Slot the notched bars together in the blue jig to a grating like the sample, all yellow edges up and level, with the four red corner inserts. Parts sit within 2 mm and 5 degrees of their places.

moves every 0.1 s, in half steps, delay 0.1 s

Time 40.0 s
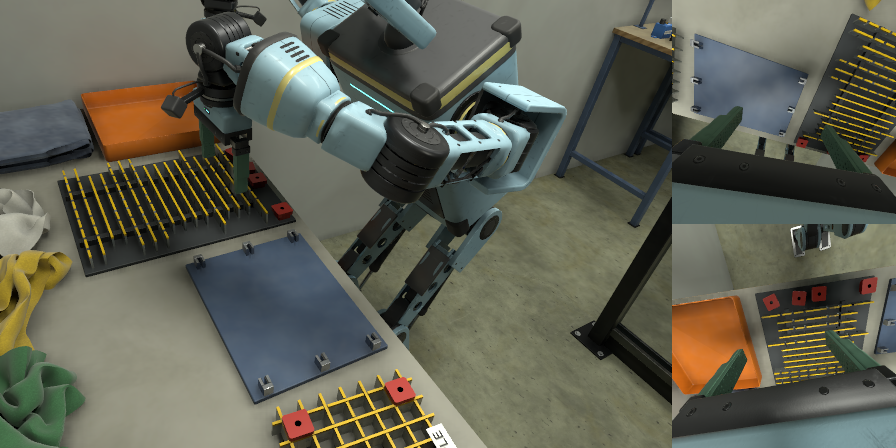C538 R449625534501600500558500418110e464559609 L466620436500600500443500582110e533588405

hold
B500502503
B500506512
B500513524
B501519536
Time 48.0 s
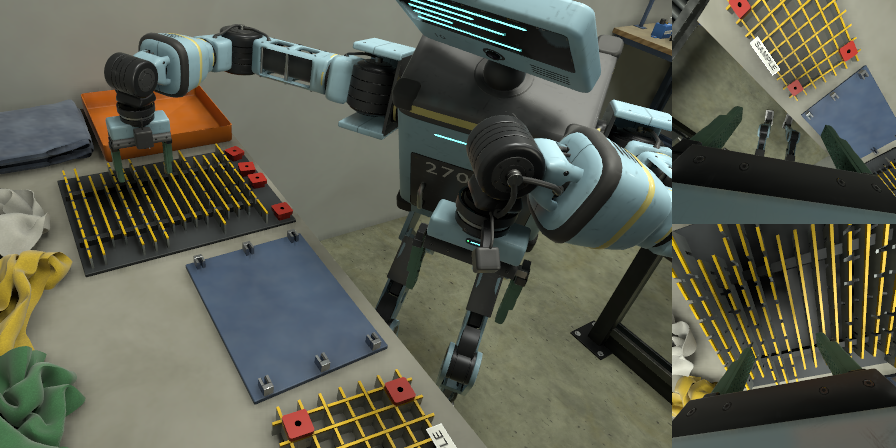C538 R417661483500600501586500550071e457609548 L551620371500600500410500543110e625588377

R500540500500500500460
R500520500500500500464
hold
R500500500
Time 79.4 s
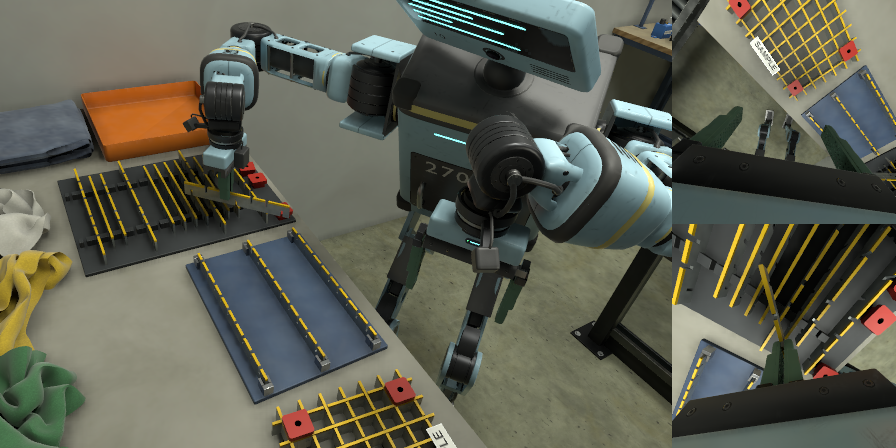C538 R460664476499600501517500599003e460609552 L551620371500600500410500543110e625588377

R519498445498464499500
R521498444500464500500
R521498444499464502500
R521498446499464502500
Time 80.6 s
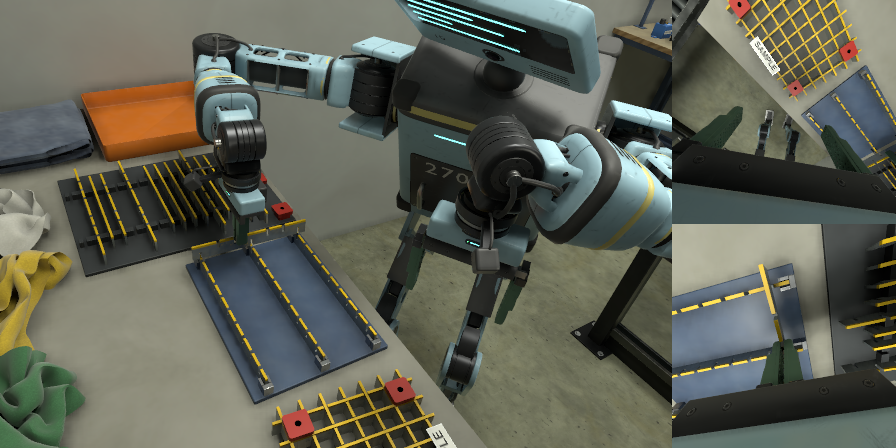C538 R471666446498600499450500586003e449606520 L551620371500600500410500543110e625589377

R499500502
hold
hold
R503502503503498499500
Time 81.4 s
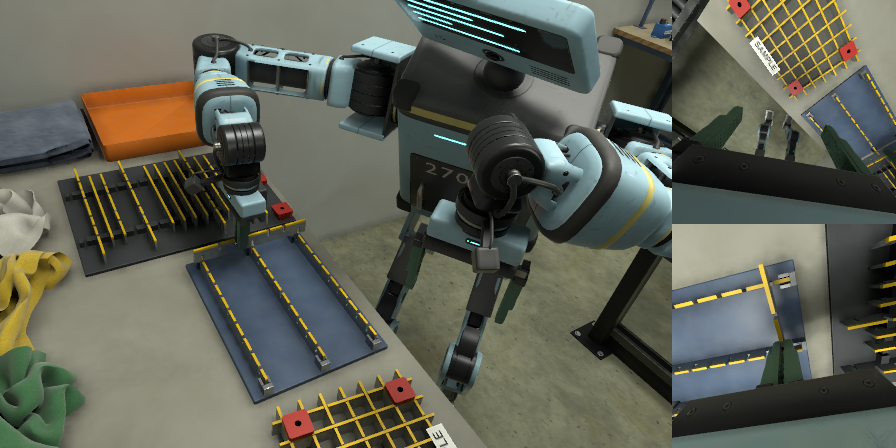C538 R472668447500600500449500586003e449607520 L551620371500600500410500543110e625589377

R500526500
R500528500
R499524502
R500520500
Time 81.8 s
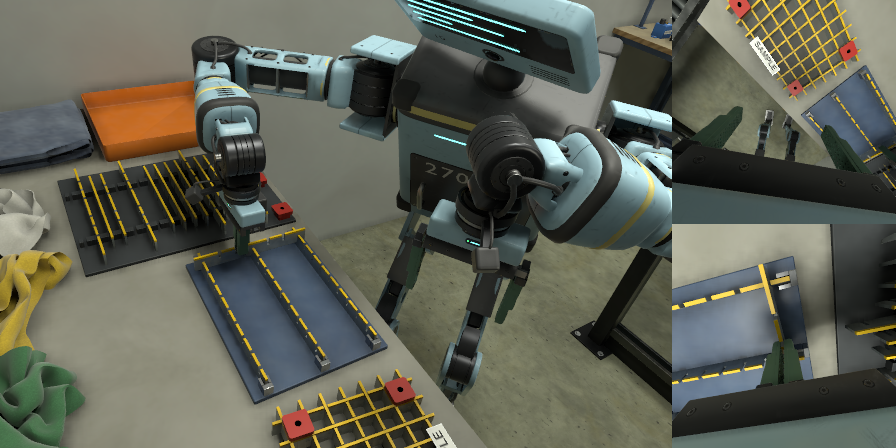C538 R472674447500600500449500586003e449608520 L551620371500600500410500543110e625589377

R500514500
hold
hold
R500500500
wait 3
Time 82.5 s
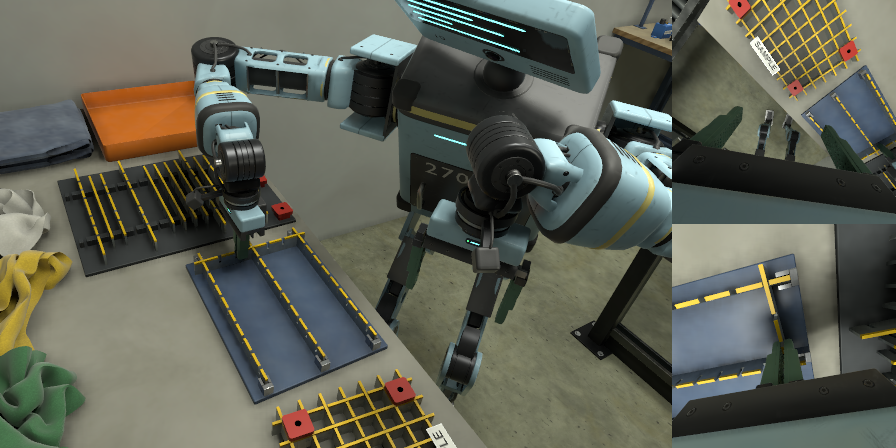C538 R472675447499600500449500586003e449608520 L551620371500600500410500543110e625589377

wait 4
R500498500500500500514
R500500500500500500510
hold
hold
hold
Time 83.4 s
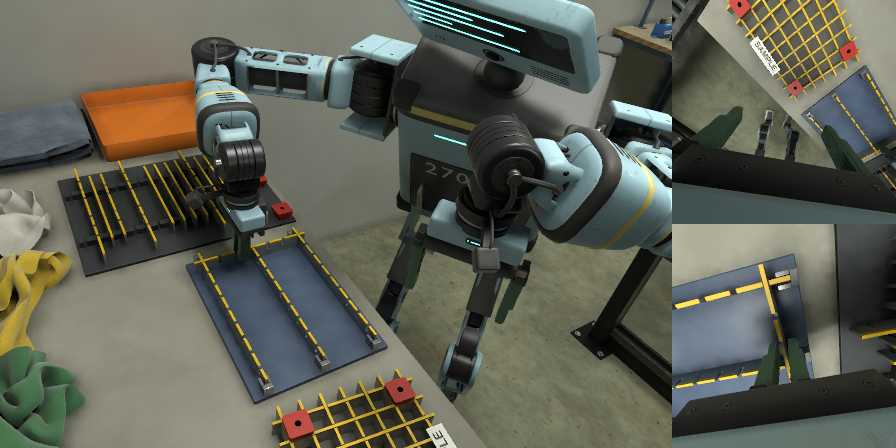C538 R472675447499600500449500586013e449608520 L551620371500600500410500543110e625589377

R500486500
R501464503500502500500
R495460518500512500500
R486472537500526500500
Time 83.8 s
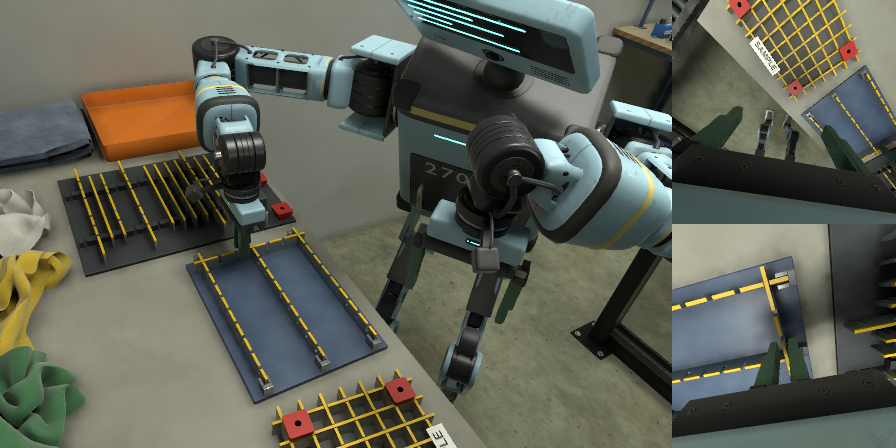C538 R471670448499600500453500588013e449607522 L551620371500600500410500543110e625589377

R480484552501536498500
R478492558500540500500
R479496556500538500500
R479500556502538501500
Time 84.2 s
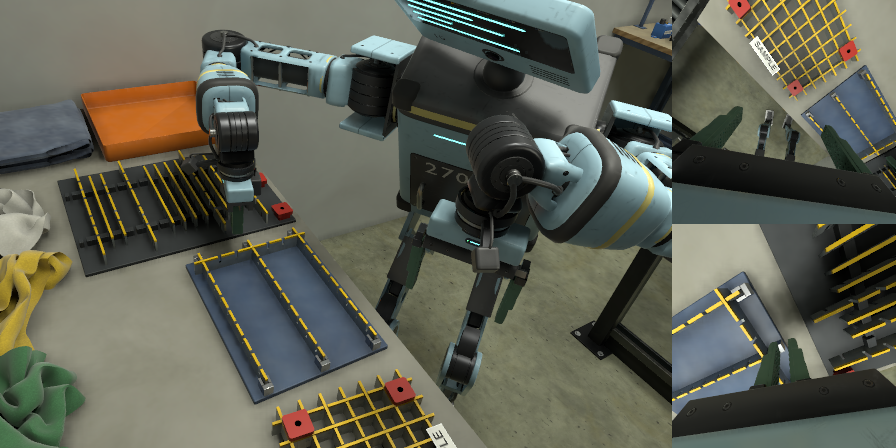C538 R467667460499600500479500598013e452608536 L551620371500600500410500543110e625589377

R478500558502538501500
R478500558500538500500
R478500558500538500500
R480500559500538500500
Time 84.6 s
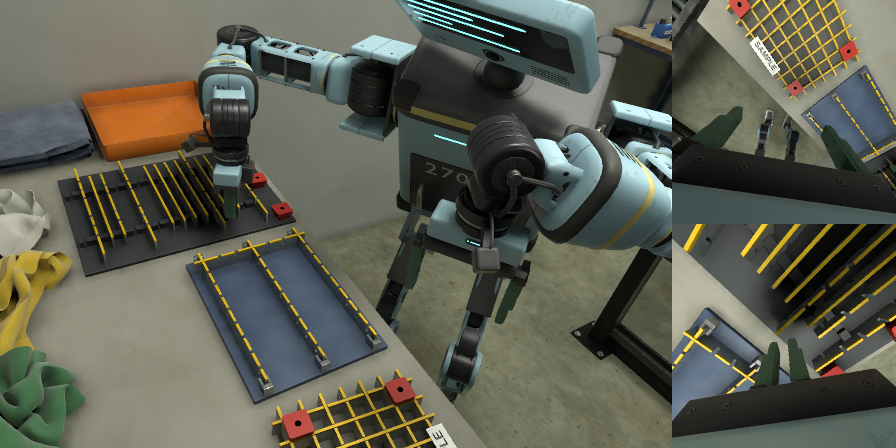C538 R462667473499600500508500600013e458609550 L551620371500600500410500543110e625589377

R478500558500538500500e534512558
R479500556500536500500e534512551
R479500556500536500500e537510550
R478500558500538500500e540506547
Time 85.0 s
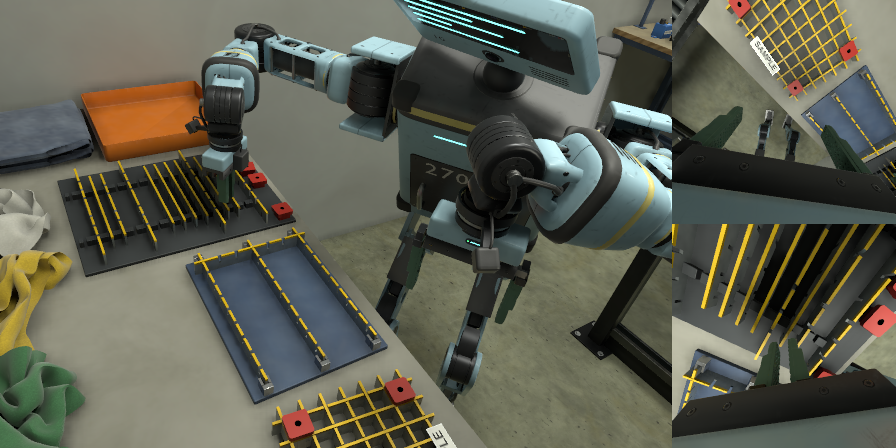C538 R457667485499600500536500593013e467611562 L551620371499600500410500543110e625589377

R480502559501538498500e541508545
R478502558500538500500
R479502556502538501500
R479500556502538501500
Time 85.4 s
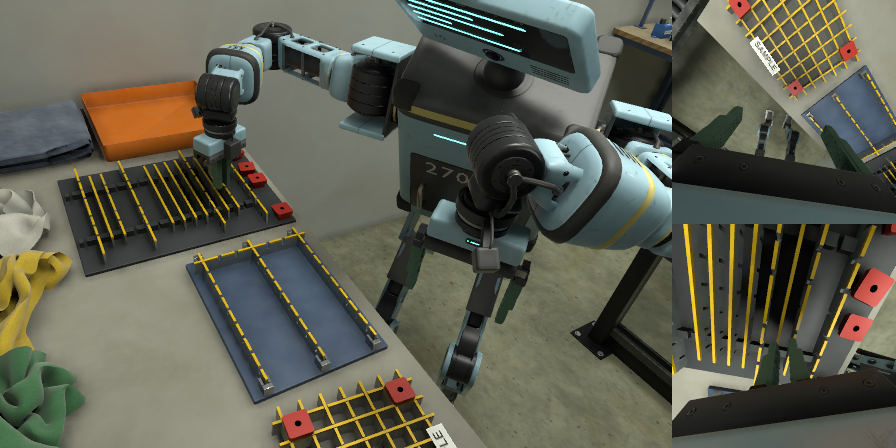C538 R453667498499600501562500579013e476612572 L551620371500600500410500543110e625589377

R481500557500538500500
R478502558500538500500e540510530
R479504554500534500500
R482506547500530500500
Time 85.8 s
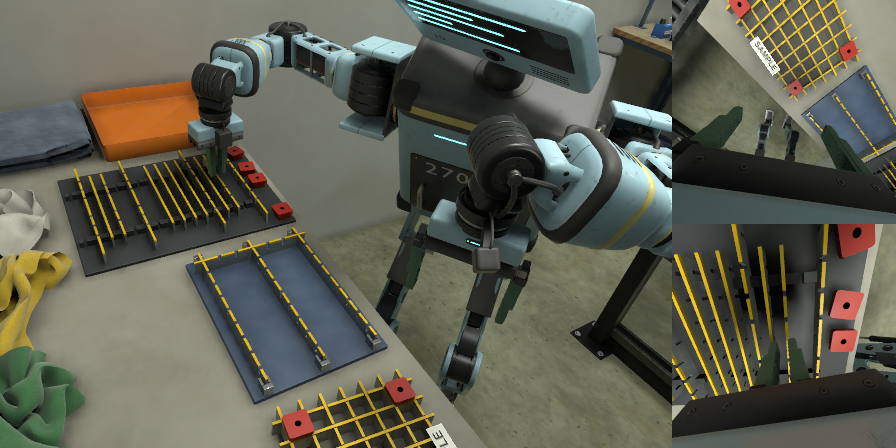C538 R448668510500600501581500558013e485614578 L551620371500600500410500543110e625589377

R489504530500520500500
R496502511502508501500
R499500502
R500500500500500500500
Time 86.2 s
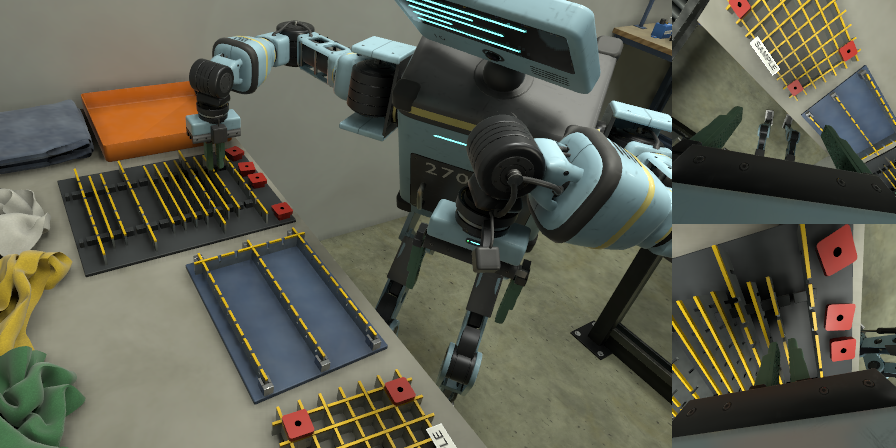C538 R447668514499600501586500551013e487613580 L551620371500600500410500543110e625589377

R500500500
R501510496
R506524489
R506530489
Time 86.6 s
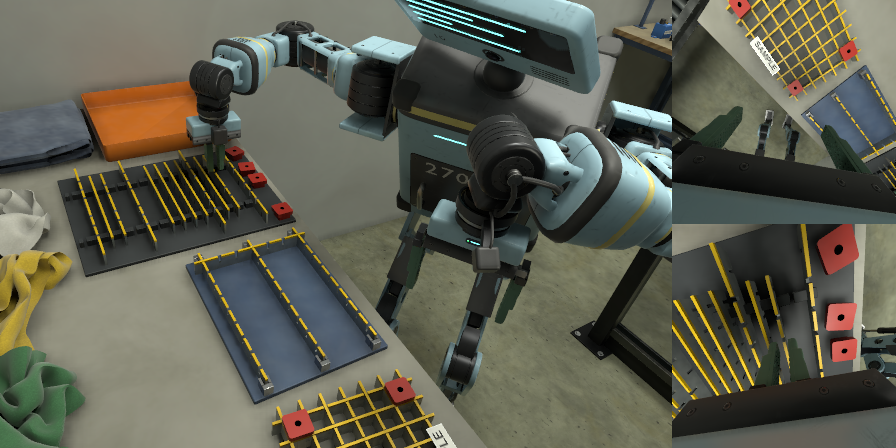C538 R447671514499600501586500550013e487613580 L551620371500600500410500543110e625589377

R502530494e495508496
R501522498
R500510500
hold
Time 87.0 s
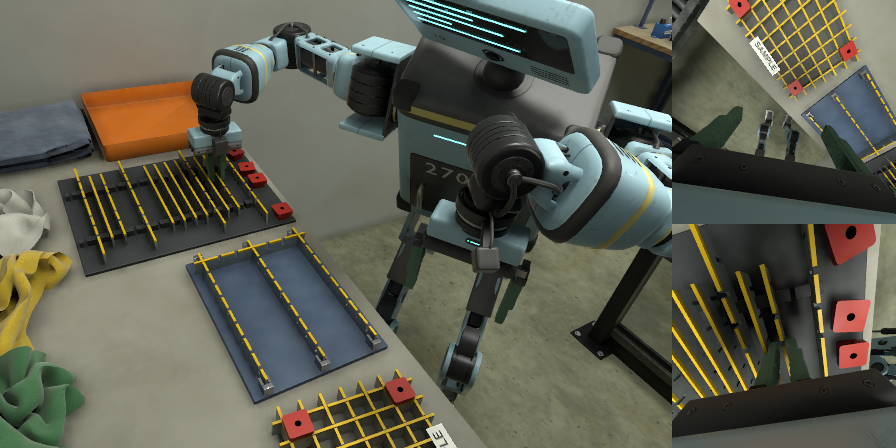C538 R448675513500600501586500551013e486614579 L551620371500600500410500543110e625589377

R500500500
R500500500500500500487
hold
hold
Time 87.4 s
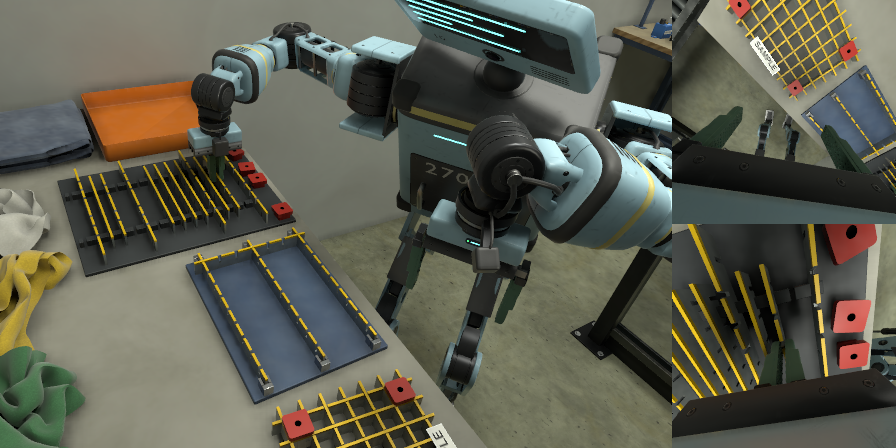C538 R448675513500600501586500551004e486614579 L551620371500600500410500543110e625589377

hold
R500494500
R500472500
R502450494500498500500
R512448475500488500500e485500490
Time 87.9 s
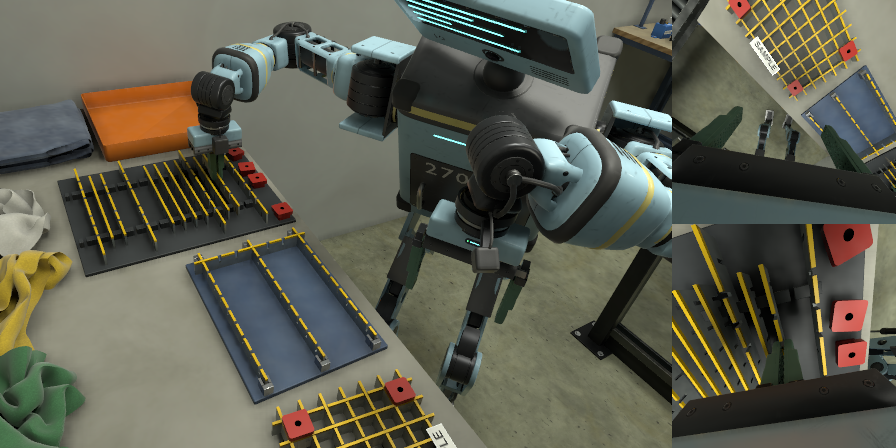C538 R448671513499600501586500551003e486613579 L551620371500600500410500543110e625589377

R521460450500476500500e468502477
R527478433500468500500e453498465
R533492425500464500500
R534496421500464500500
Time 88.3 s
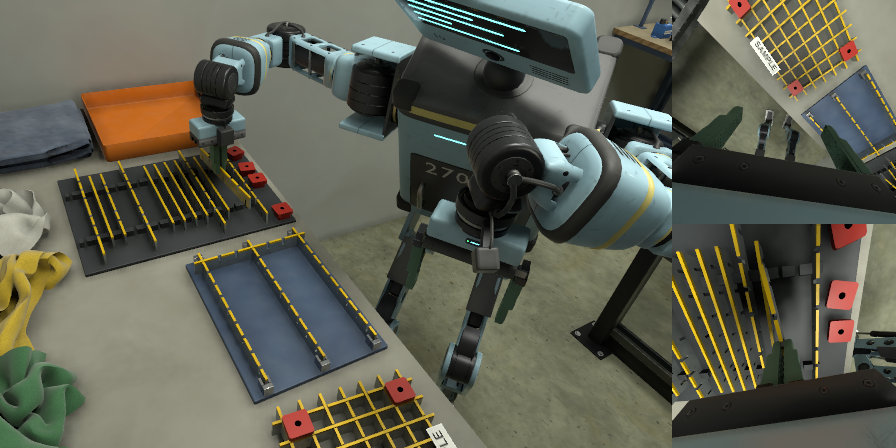C538 R453664501499600501575500566003e477612573 L551620371500600500410500543110e625588377

R536498422500464500500
R534498421500462500500
R534498421498462499500
R534498423498464499500
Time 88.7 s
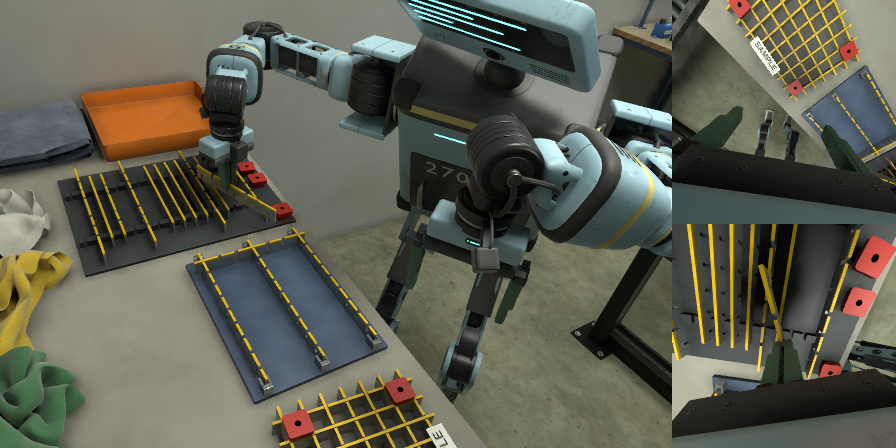C538 R460664484498600501553500585003e464610559 L551620371500600500410500543110e625588377

R534498423500464500500
R534498421500462500500
R534498421498464499500
R534498423498464499500
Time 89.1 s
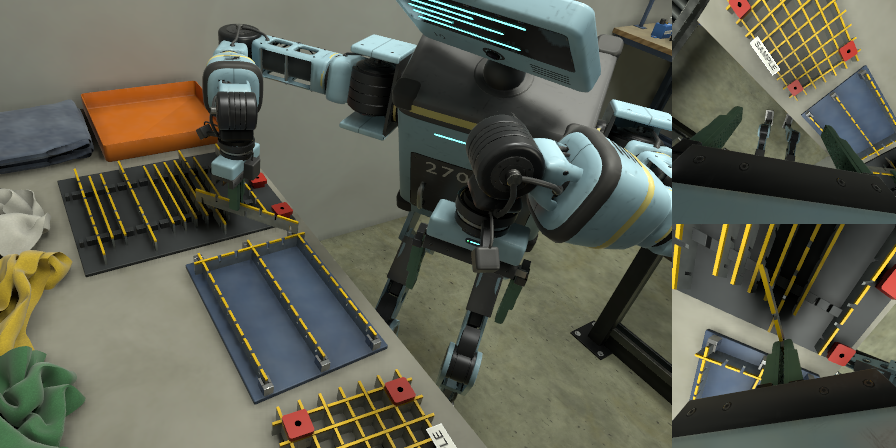C538 R468664467498600501527500596003e454608540 L551620371500600500410500543110e625588377

R533498425500464500500
R534498423500464500500
R534498421500464500500e482492406
R534498421500462500500e489488404
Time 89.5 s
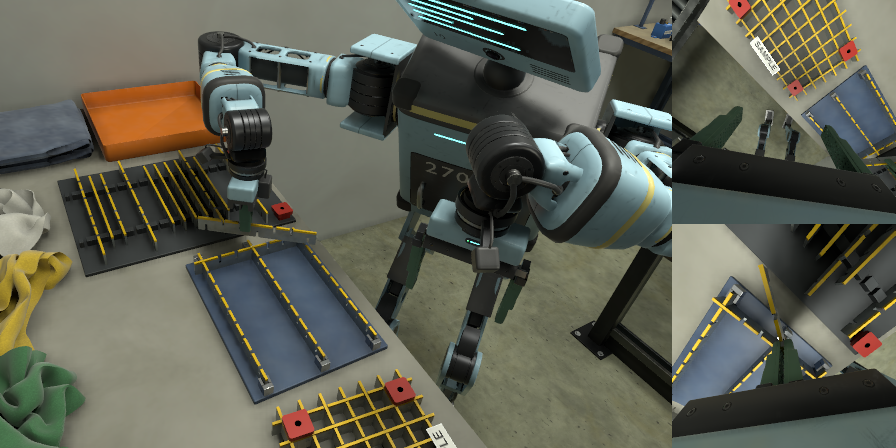C538 R475664450499600500500500600003e449607520 L551620371500600500410500543110e625589377

R534498421498462499500e496488409
R534498423498464499500
R534500423500464500500
R534500423500464500500
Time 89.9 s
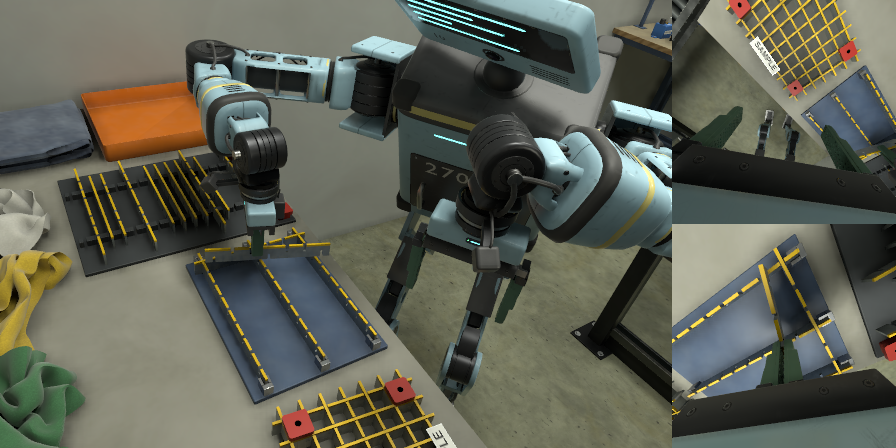C538 R482664433499600500472500596003e449605499 L551620371500600500410500543110e625589377

R532500427498466499500
R525506445498474499500
R516510463500482500500
R506506483
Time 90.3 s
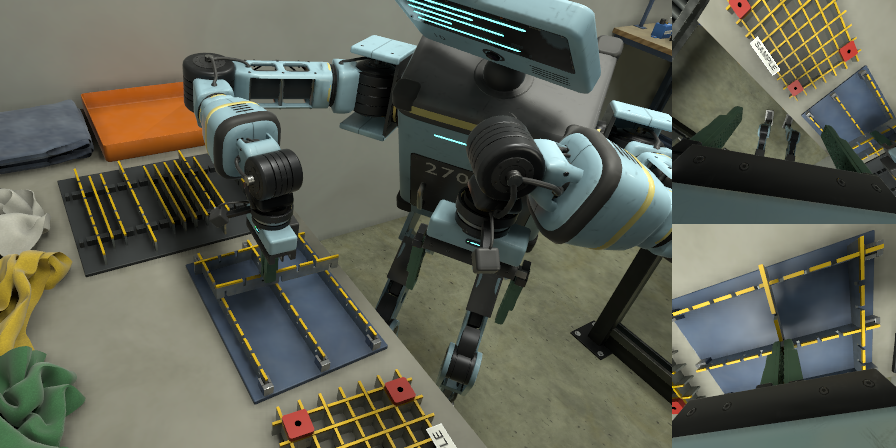C538 R488665419499600500451500587003e452605486 L551620371500600500410500543110e625589377

R502500494
R500498500498500499500
hold
hold
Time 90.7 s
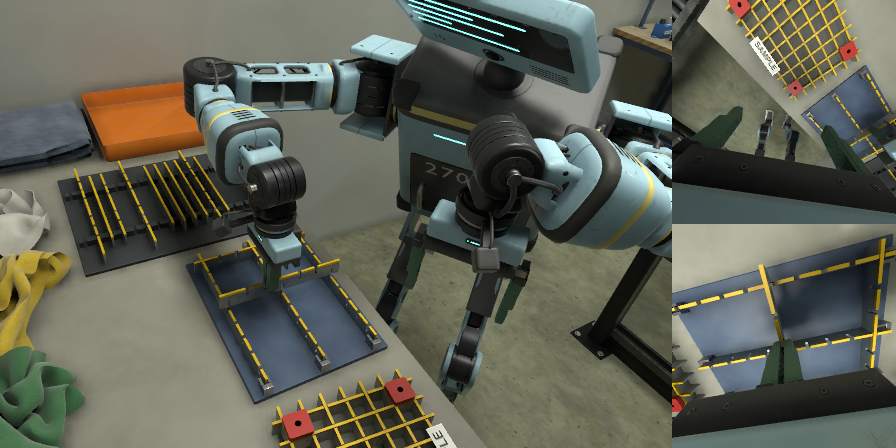C538 R489666417499600499449500586003e452606485 L551620371500600500410500543110e625589377

R499506502
R499516502501500498500
R500524500e501504498
R500528500
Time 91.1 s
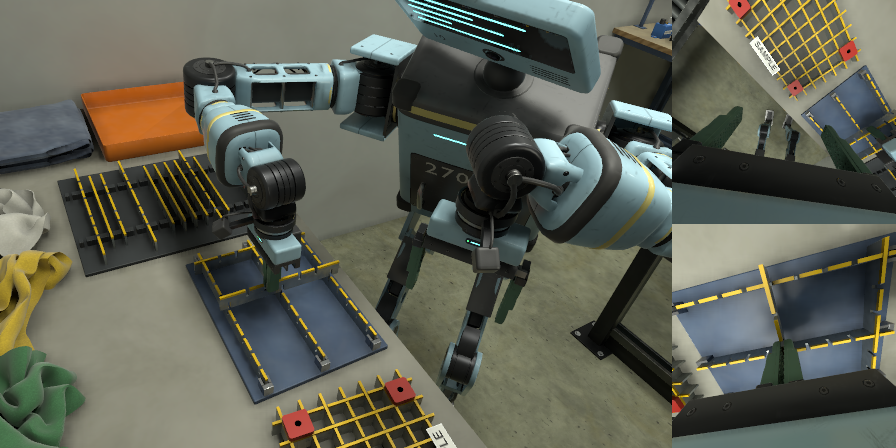C538 R489668417500600499449501586003e452607485 L551620371500600500410500543110e625589377

R502526501
R502526501
R500520500
R500514500
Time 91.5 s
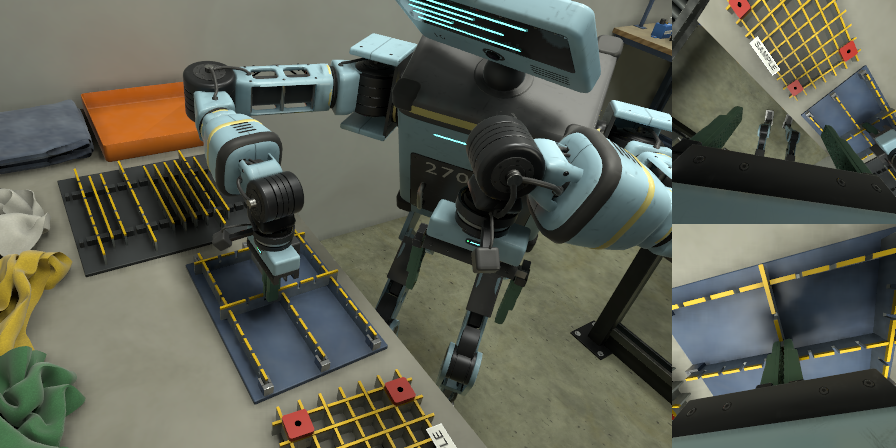C538 R489674417500600499449501586003e452609485 L551620371500600500410500543110e625589377

hold
hold
hold
R500500500
hold
hold
hold
R500498500
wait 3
R500500500500500500515
